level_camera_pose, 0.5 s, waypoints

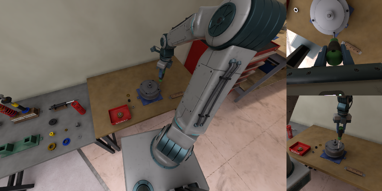R 121 524 534, -3 100 1, 53 0 85, 31. Base. Head -12 55. Camera 797, 0 82 57, 100 0 0
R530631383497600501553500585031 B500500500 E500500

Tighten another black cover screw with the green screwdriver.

R530629384497600500479499598022
